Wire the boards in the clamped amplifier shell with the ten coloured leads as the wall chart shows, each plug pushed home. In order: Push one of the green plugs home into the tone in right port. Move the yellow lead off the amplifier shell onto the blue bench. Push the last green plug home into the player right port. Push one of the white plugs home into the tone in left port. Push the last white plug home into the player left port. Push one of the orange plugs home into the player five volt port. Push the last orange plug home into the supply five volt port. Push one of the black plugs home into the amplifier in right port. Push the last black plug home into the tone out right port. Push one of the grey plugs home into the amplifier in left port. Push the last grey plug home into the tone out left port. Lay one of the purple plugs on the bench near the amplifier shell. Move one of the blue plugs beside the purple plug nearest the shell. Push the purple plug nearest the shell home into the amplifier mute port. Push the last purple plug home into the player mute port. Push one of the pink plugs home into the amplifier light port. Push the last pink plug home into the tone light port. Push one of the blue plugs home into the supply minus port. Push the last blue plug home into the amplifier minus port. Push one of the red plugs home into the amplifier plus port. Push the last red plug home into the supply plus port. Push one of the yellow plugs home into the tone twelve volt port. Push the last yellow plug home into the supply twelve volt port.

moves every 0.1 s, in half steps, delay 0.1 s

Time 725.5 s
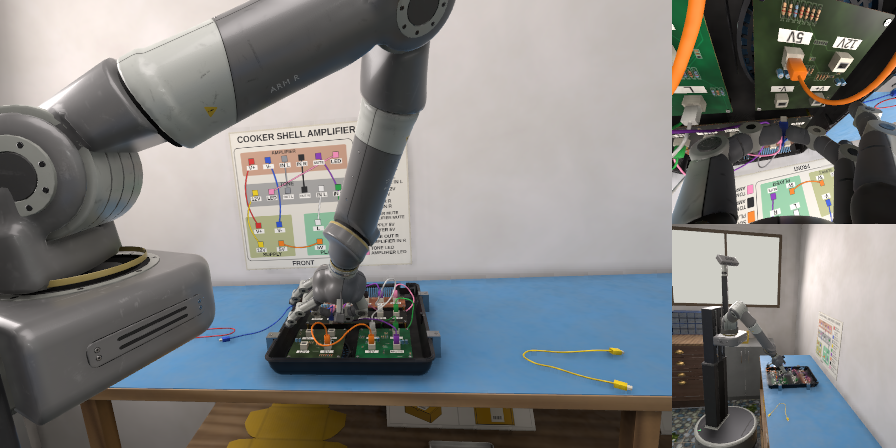C511 R488592453479582554403476498004t500485658i530593677m500513661r470593677e518458357

Ri500501500r500501500
R500500500
hold
hold
R499506497499502497500
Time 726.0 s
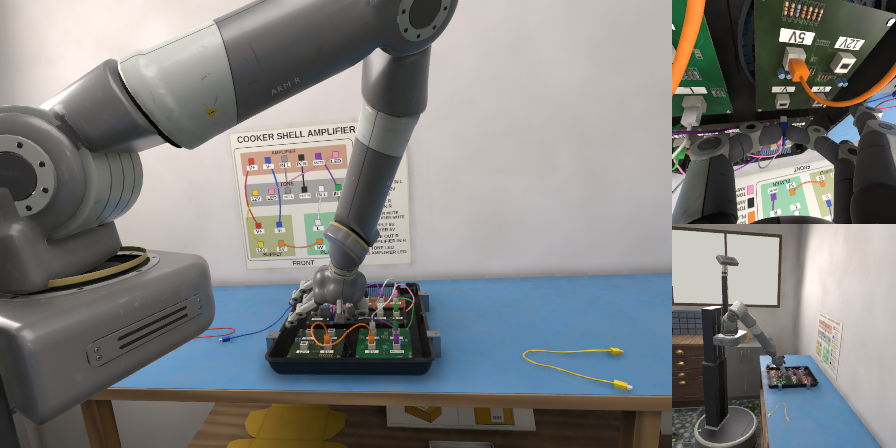C511 R488592453479582554403477498004t500485658i530595677m500513661r470595676e518459356

R499512496500504494500
R501514496500504494500
R503512499m500491495
R499508497494502498500
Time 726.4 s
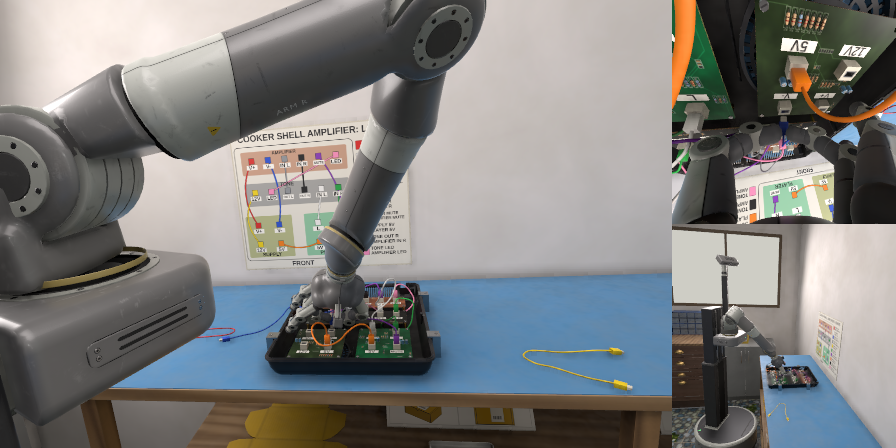C511 R488595452483583554402480500004t500485658i530595677m500513661r470595676e522466351

R498500493487502500500
R500496489484502498500
R499496491482500498500
R496498492484500498500
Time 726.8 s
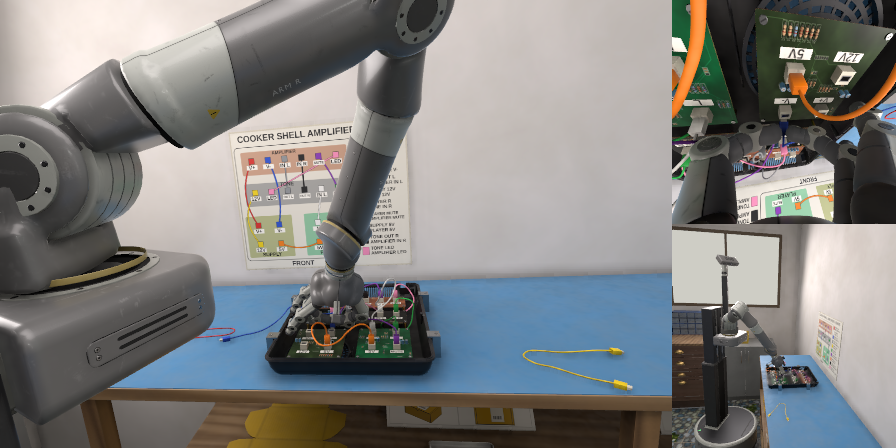C511 R488595450484587546402481503004t500485658i530595677m500513661r470595676e518459359

R499498497488502498500m500490494e414426607
R501496496490502499500m500492495
R501494498490502499500m500490495e417452585
R498498495489500500500m500492495
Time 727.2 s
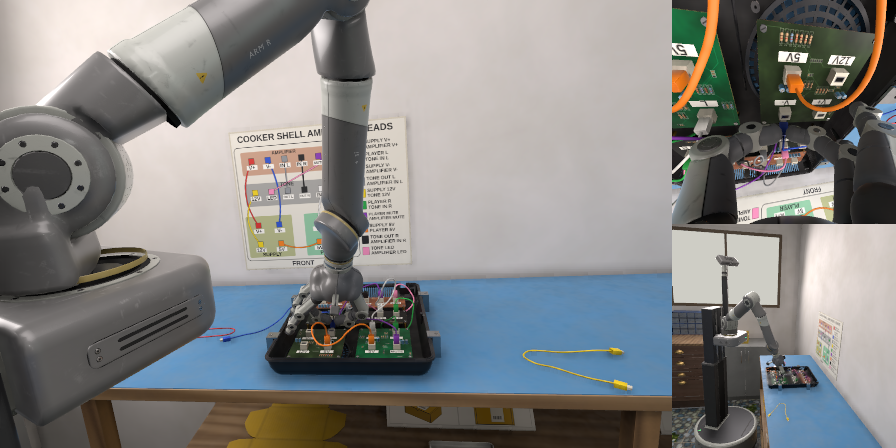C511 R488594450486591539402482506004t500485658i530595677m500513661r470595676e500442381

R498498493485500499500
R499498491482502498500
Rm500490494e448488539
R499500497494500498500t500507496m500489494
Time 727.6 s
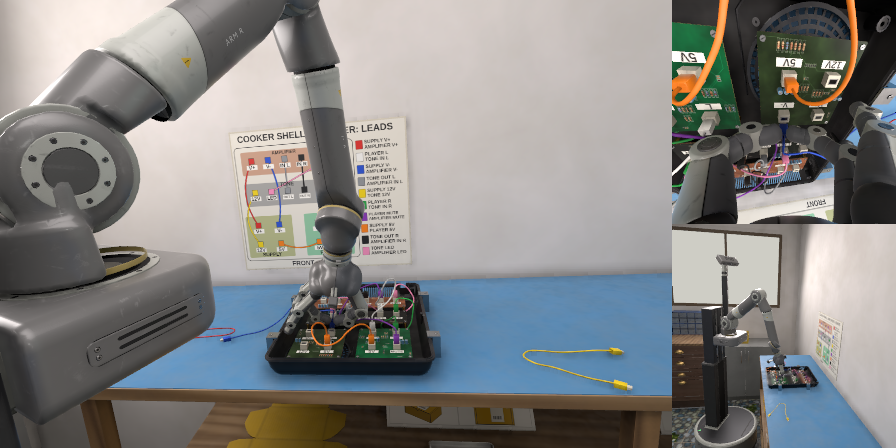C511 R488594448487595530402483508004t500485658i530595677m500513661r470594676e483436396

Rt500506496
Rm500491495
hold
hold
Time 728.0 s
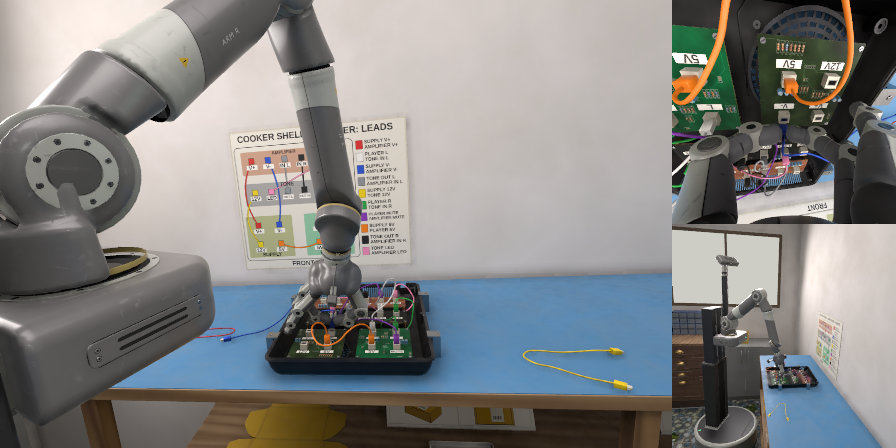C511 R488594448487595528402484508004t500485658i530595677m500513661r470594676e480436398

hold
hold
R499494502
R501488503496500499500
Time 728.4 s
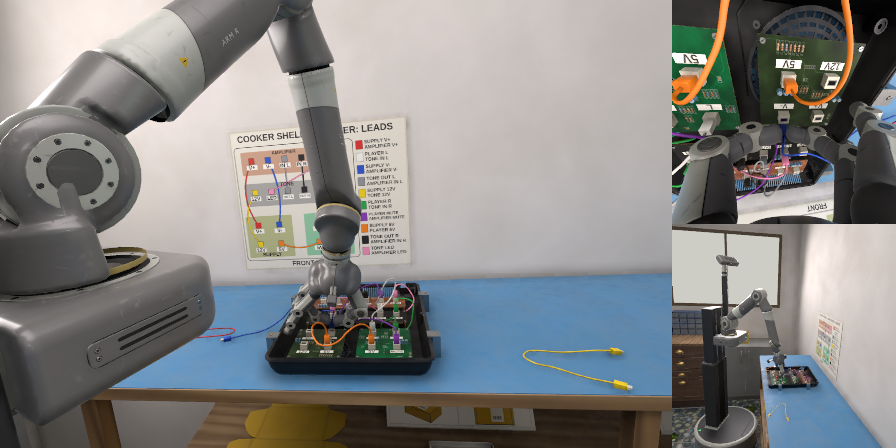C511 R488594448487595528402484508004t500485658i530595677m500513661r470594676e480436398

R500484500495502496500
R496484499498502493500
R497490490500502489500
R497496484499502491500
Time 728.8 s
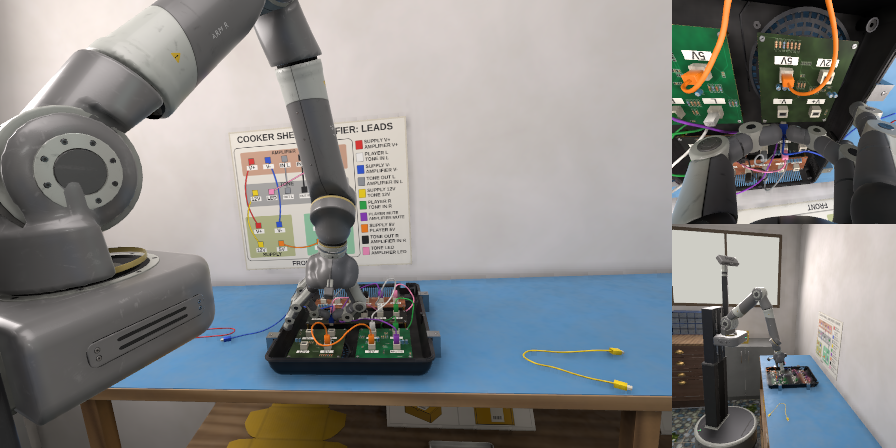C511 R488591448491596527401488510004t500485658i530595677m500513661r470594676e475433399

R498498489498502495500
R499500497499500497500
hold
hold
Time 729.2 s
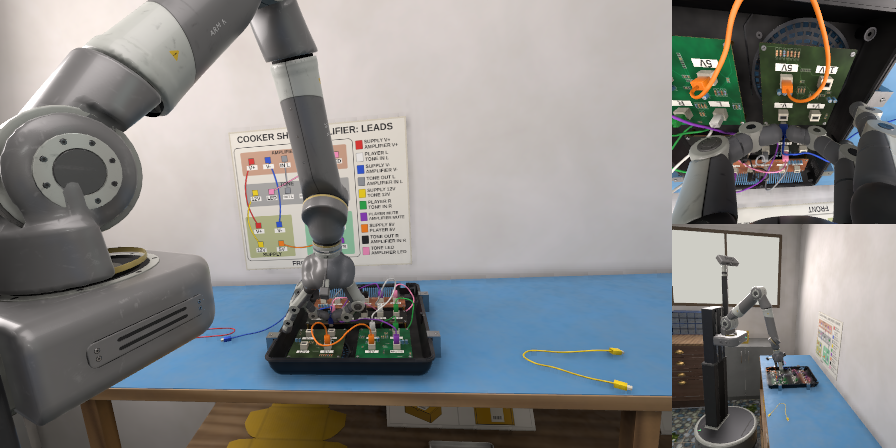C511 R487591446495596526401492510004t500485658i530595677m500513661r470594676e474431398

hold
hold
R500504500501500504500
R501510498502498507500
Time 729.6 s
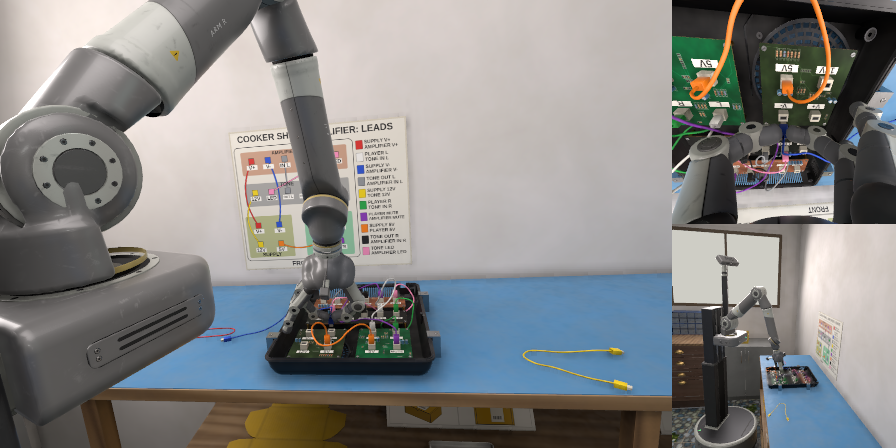C511 R487591446494596526401491510004t500485658i530595677m500513661r470595676e474431398

R503512499
R502508501
R500506500
R500506500
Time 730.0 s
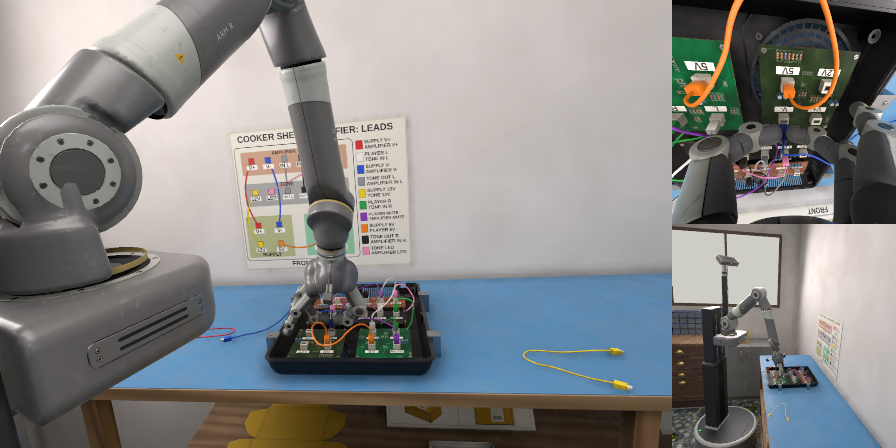C511 R488593446492596526401489509004t500485658i530595677m500513661r470594676e477433398

R500506500
Rm500489494
Rt500507496m500487493
Rt500508496m500486492
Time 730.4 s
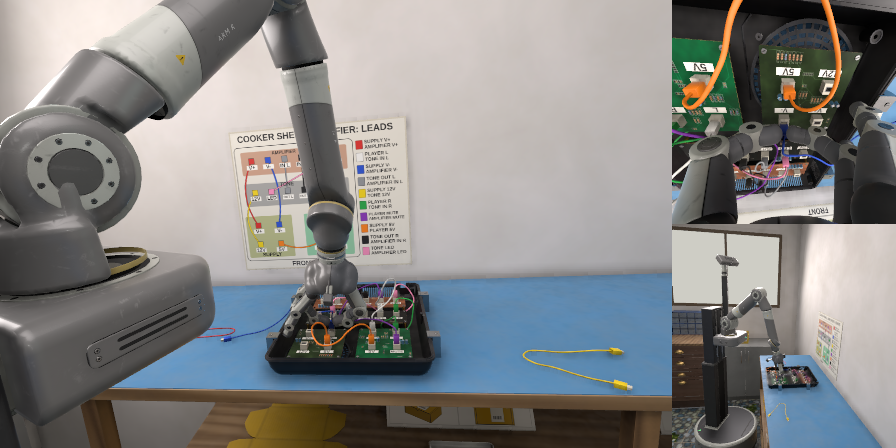C511 R488593446492596526401489509004t500485658i530595677m500513661r470594676e478434398

Rt500509495m500484491
Rt500510494m500483489
Rm500482489
hold
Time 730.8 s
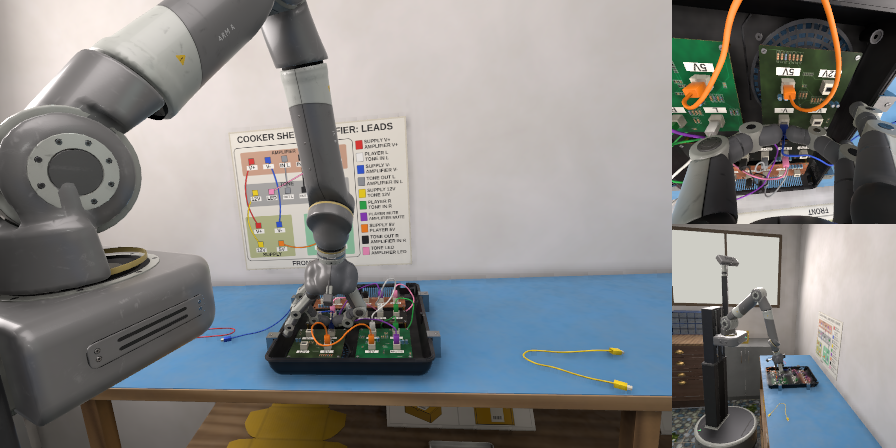C511 R488593446492596526401489509004t500485658i530595677m500513661r470594676e478434398

hold
hold
R497504501493500502500
R497504501486500504500e437504554
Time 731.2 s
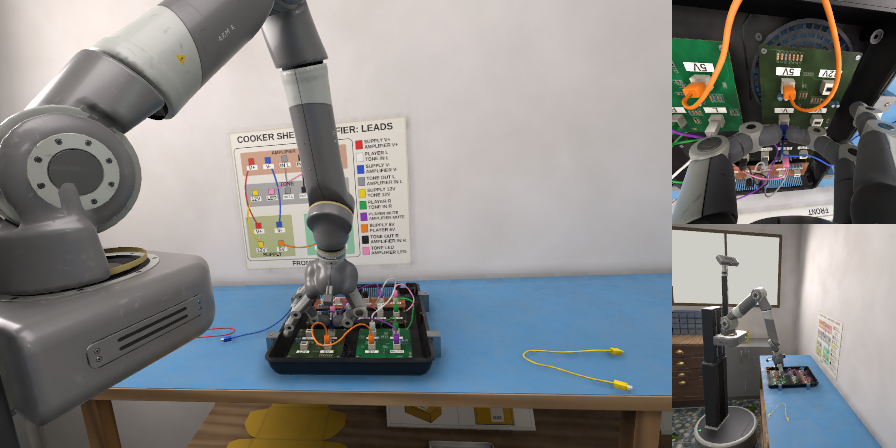C511 R488593446491596526401489510004t500485658i530595677m500513660r470594676e478434398

R497504503482500502500
R496506501478500501500
R496506501474500501500
R496506501476500502500
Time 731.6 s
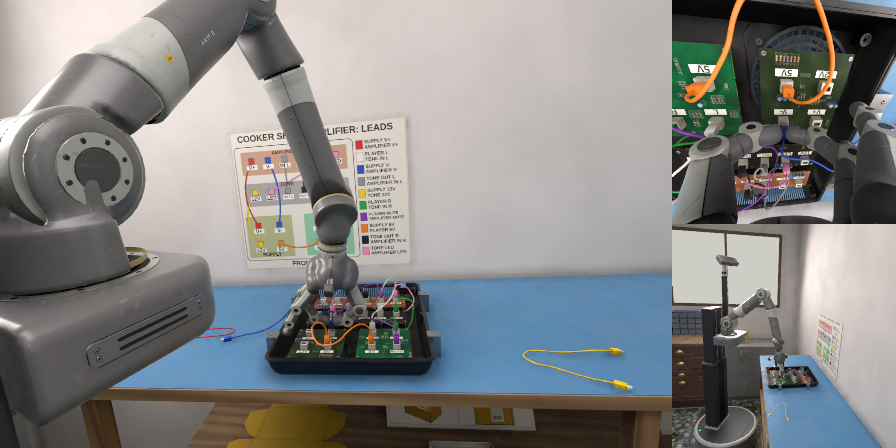C511 R487593446490599513401488511004t500485658i530595677m500513660r470594676e464435409

R496508501480500502500
hold
hold
hold
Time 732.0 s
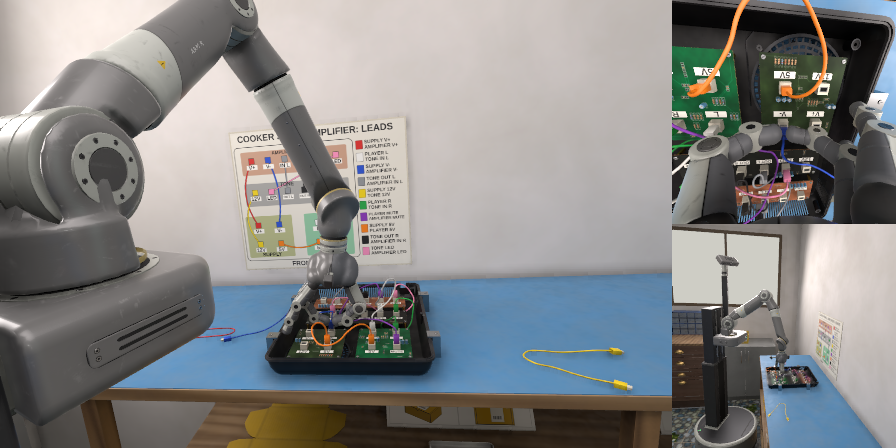C511 R487593446489599503401489513004t500485658i530595677m500512660r470594676e455439416

R494510498t500513492i500501499m500480488r500501500
R492514497t500516490m500475484
R491516497497500501500t500517489i500500499m500474483
R492518497r500499500
R494518500
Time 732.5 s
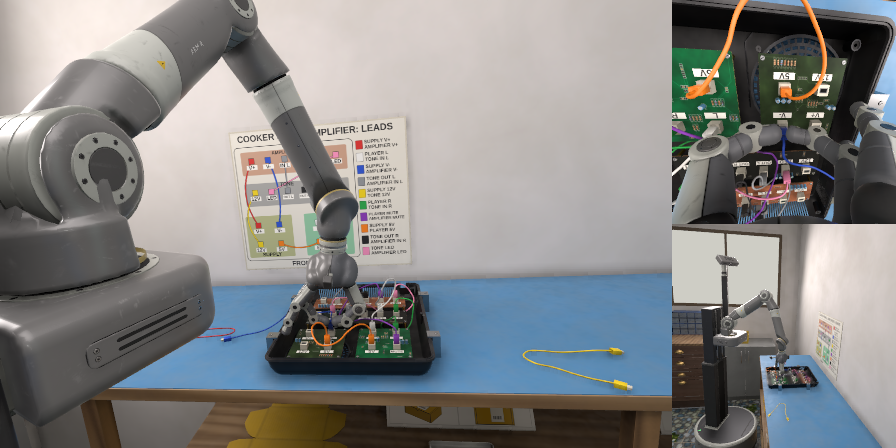C511 R487594446489599502401489513004t500485658i530595676m500513660r470596676e454440417

R494520500
Rm500473482
hold
hold
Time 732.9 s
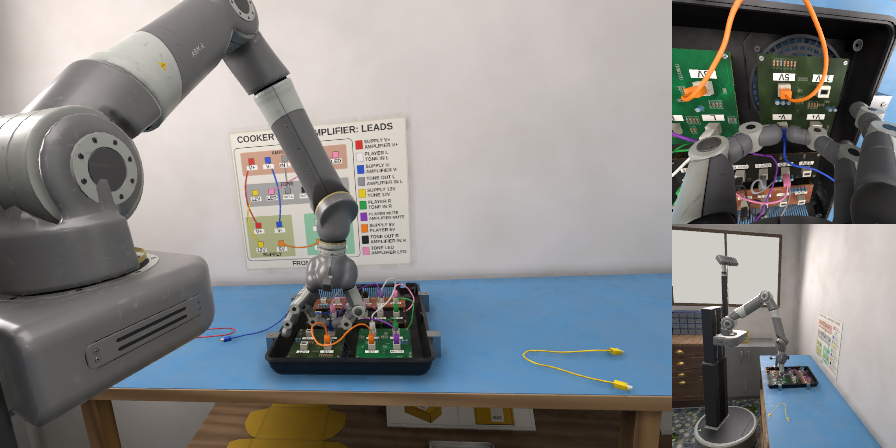C511 R487595446489599502401489513005t500485658i530594676m500513660r470594676e455440417

R498504499t500509495m500485492
R500498500t500501500m500499500
R500496500500500500500t500498500m500501500
Rt500497500m500503500
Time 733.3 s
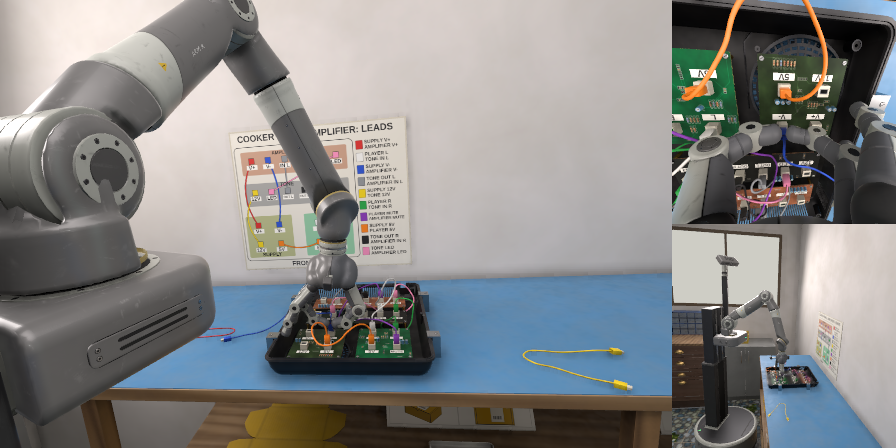C511 R487595446489599502401489513005t500485658i530594676m500513661r470594676e454440417

R500496500t500496500m500504500
R501492498499500497500i500507497r500507497
R501484496498500489500i500515492r500517491
R501476492498500480500i500522488r500520488
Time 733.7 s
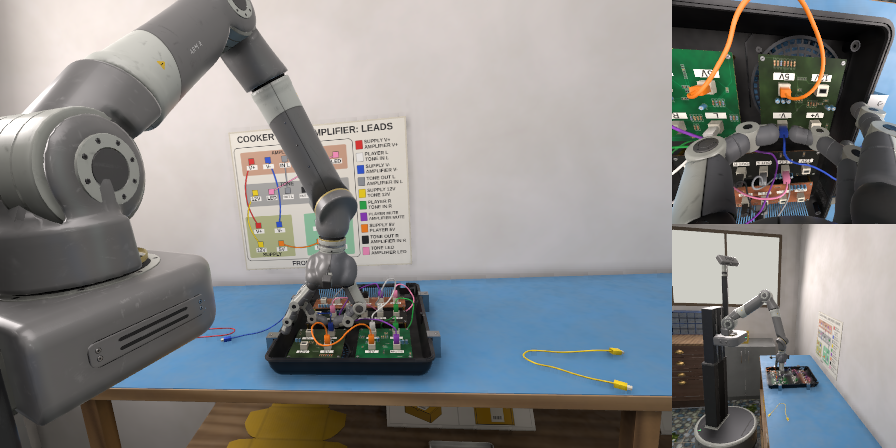C511 R487593445491600502401491513012t500481658i530598674m500516661r470598675e453439417

R501470492497500473500i500519488r500519487e429476498
R503470491495500466500i500515489r500515489e408484504
R503470492494500464500i500509493r500510492e387496507
R502472494494500464500i500506495r500506495
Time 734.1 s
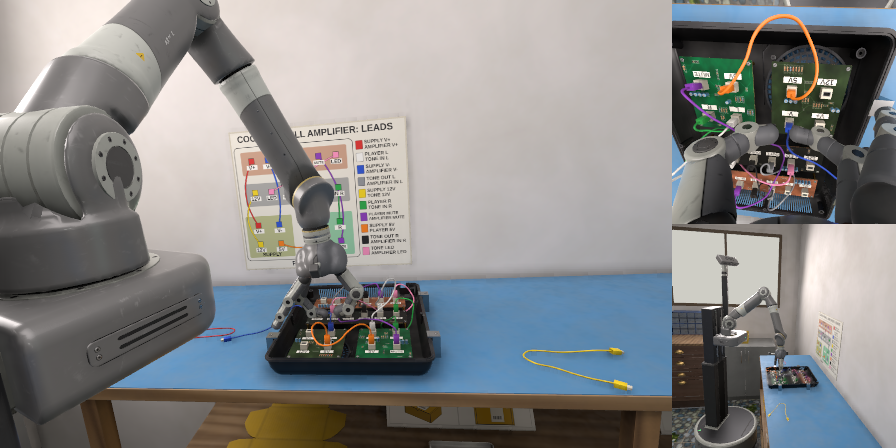C511 R488587443512599499402512513013t500481658i530620661m500517661r470620661e439434416

R501474496494500464500
R501476496494500464500i500501499
R501470496496500465500r500501499
R501462498496502465500
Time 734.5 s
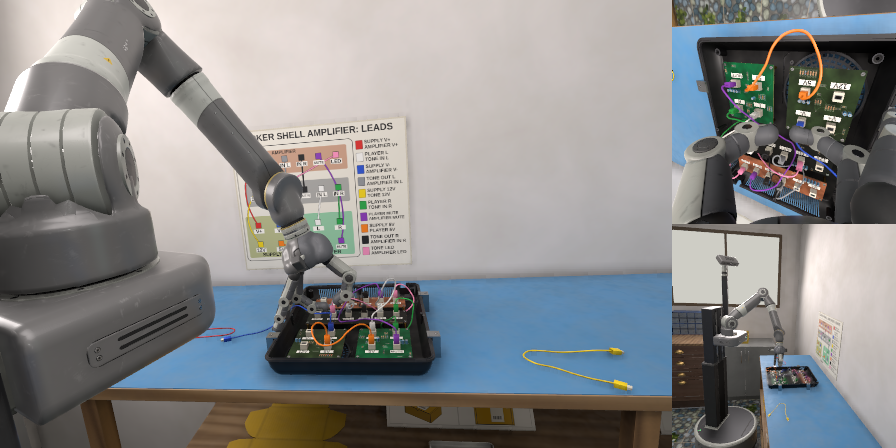C511 R489581442537593496408537512013t500481658i530624657m500517661r470624657e412438417

R501458498494502464500
R493456502494504470500
R483456507494510481500
R470462513494522498500
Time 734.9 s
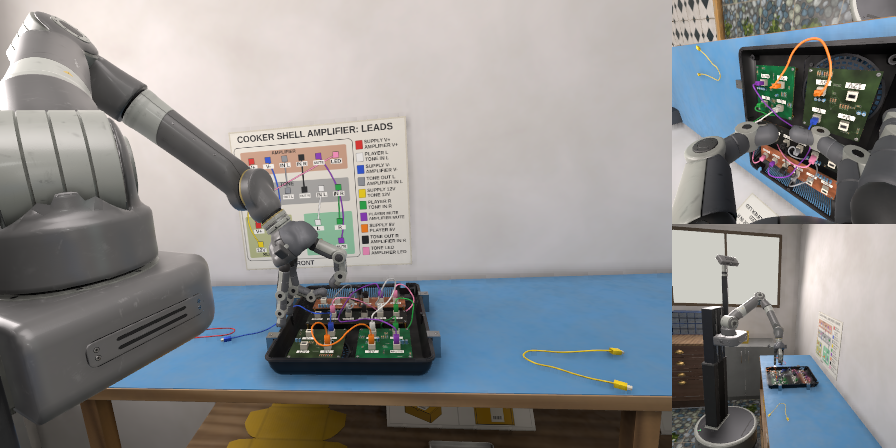C511 R488571442556583491418556513013t500481658i530624657m500517661r470624657e385449414

R455474520497530516500
R442490526496538528500
R434504530498548537500
R427510532499552544500
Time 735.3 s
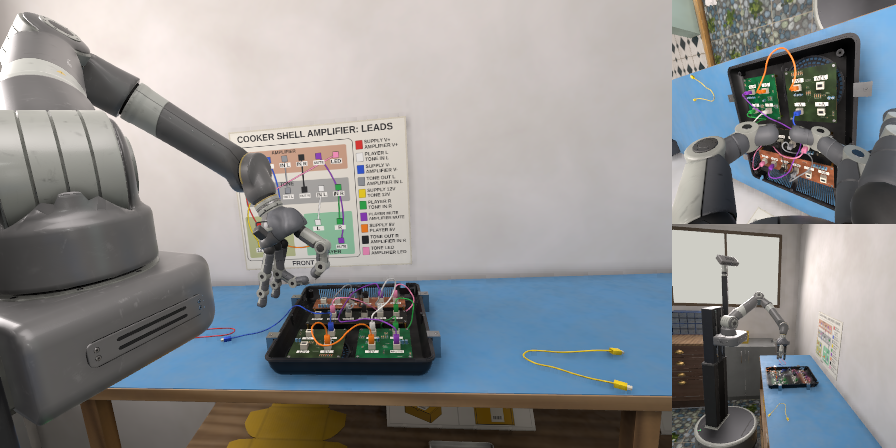C511 R477567446540589477417545532013t500481658i530624657m500517661r470624657e382450413

R425510531501552547500
R425510531500554549500
R424510530499554551500
R424510530501556551500
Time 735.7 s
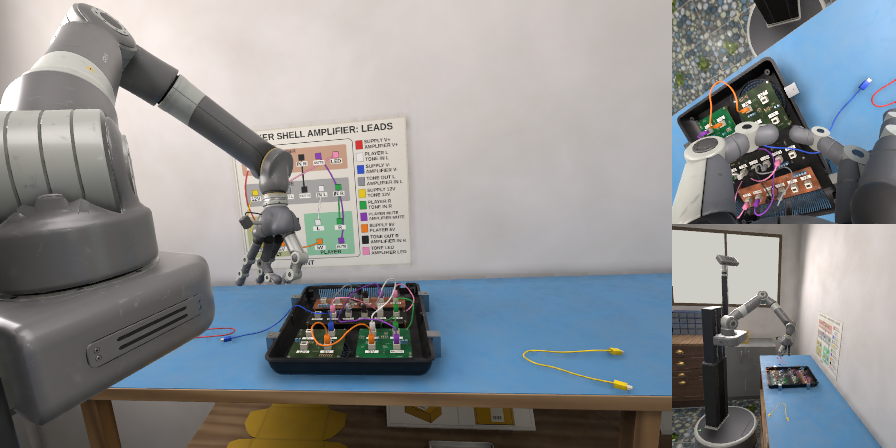C511 R461569452503595470423522561013t500481658i530624657m500517661r470624657e399446419

R424510529501556551500
R427514527502554549500
R431518527502552547500
R439530523501544539500
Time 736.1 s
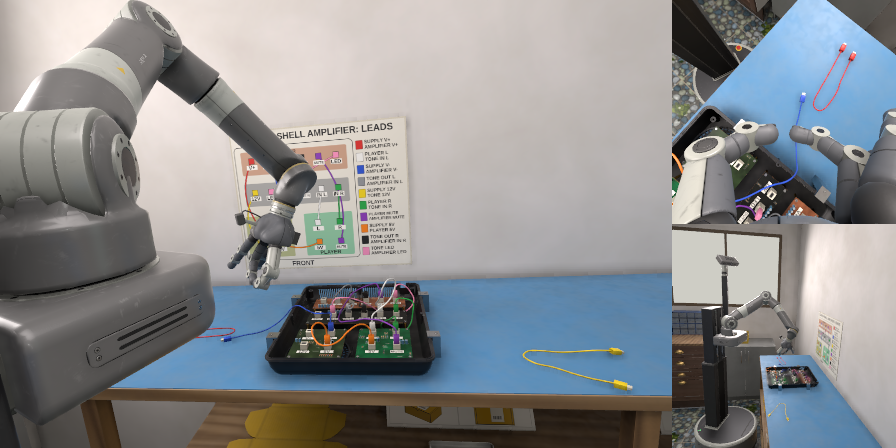C511 R441572459454587480455497589013t500481658i530624657m500517661r470624657e418445423

R452542517502536530500
R464558511503524522500
R478568507502514513500
R488570504502508507500
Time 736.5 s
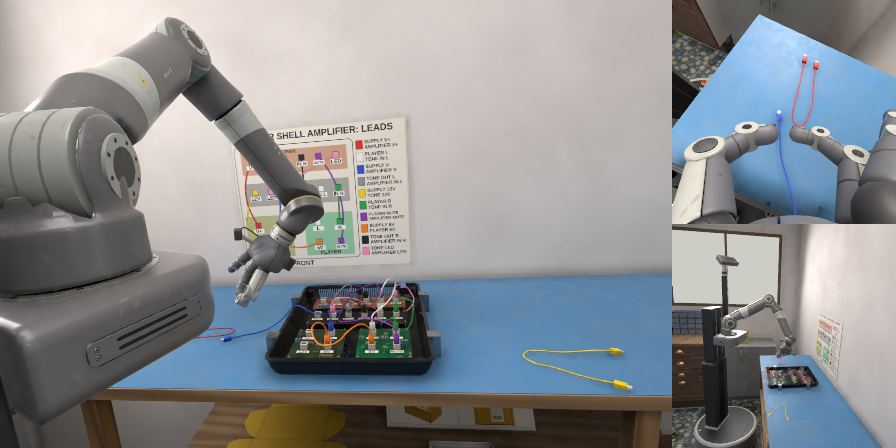C511 R431582463435576493477490597013t500481658i530624657m500517661r470624657e429451428

R493564502
R497550501
R497534501
R498520499
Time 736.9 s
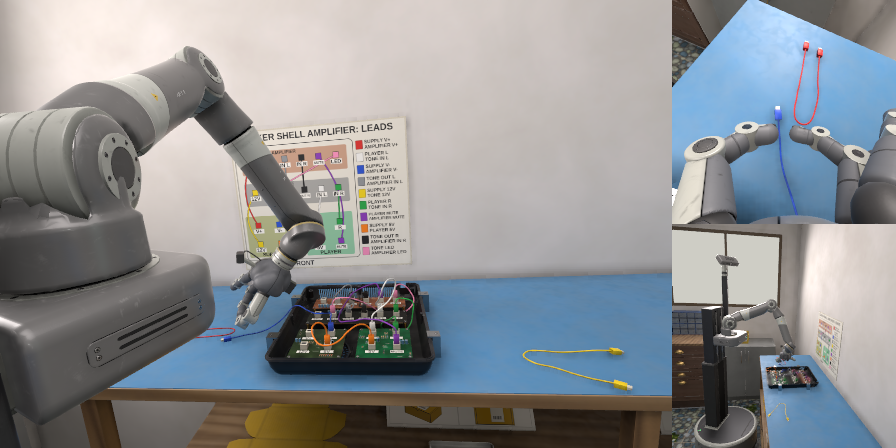C511 R430595463433574495480489597013t500481658i530624657m500517661r470624657e432461433

R500510500
R500504500
hold
hold
R491502497500498494500
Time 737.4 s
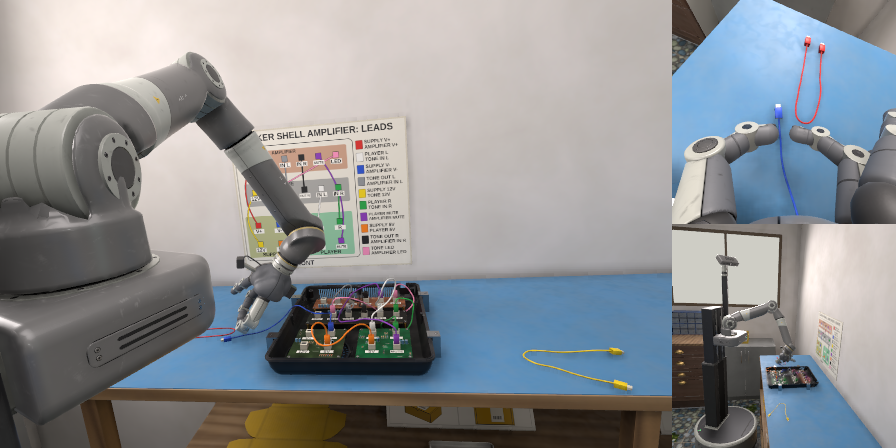C511 R430597464434575495480488597013t500481658i530624657m500517661r470624657e432463434

R481504493501498485500
R475508491502498482500
R474512491502498482500
R479518493501498485500
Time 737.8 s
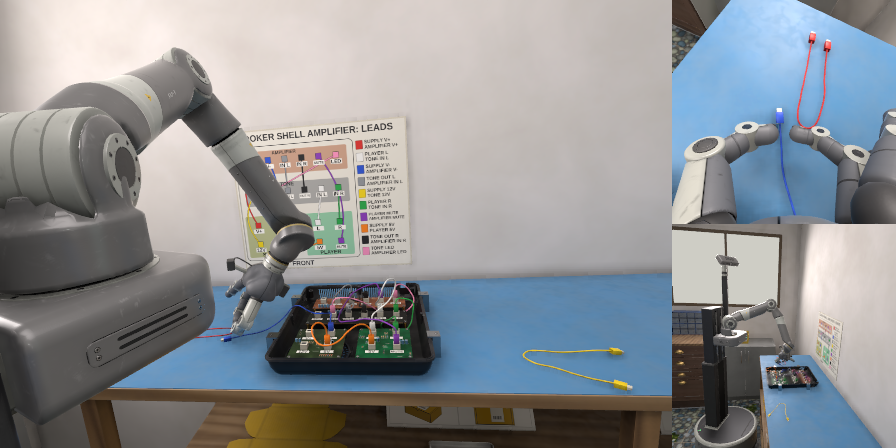C511 R426598462440580495478489597013t500481658i530624657m500517661r470624657e424461433

R487520495
R492520497
R496516499
R496510499
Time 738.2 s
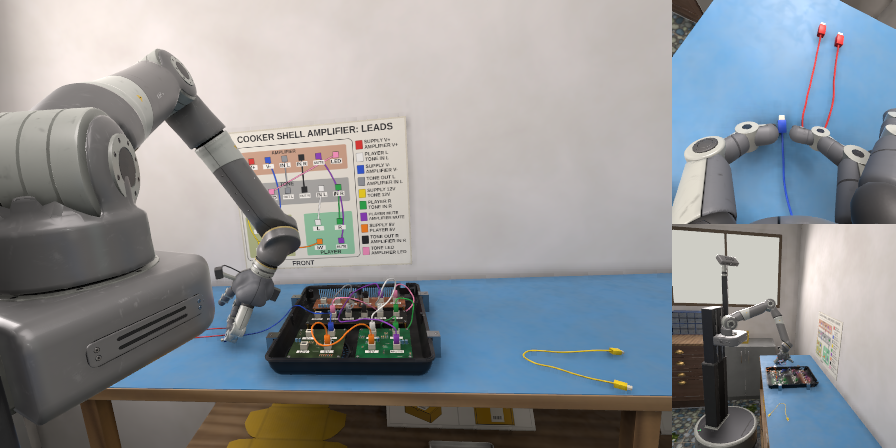C511 R423603461445584495476491597013t500481658i530624657m500517661r470624657e419462432

R496506499
R498504499
hold
hold
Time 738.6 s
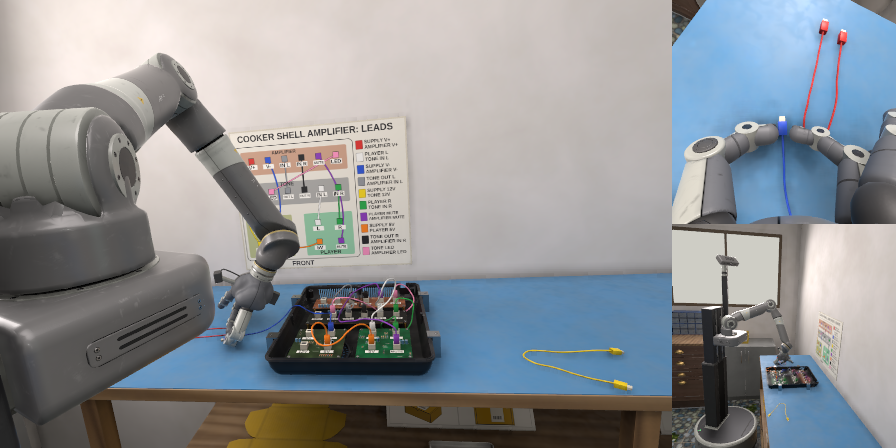C511 R422605461445584495476490597013t500481658i530624657m500517661r470624657e419463433

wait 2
R498500499
hold
Rt500504500m500495499
Rt500505500m500494499
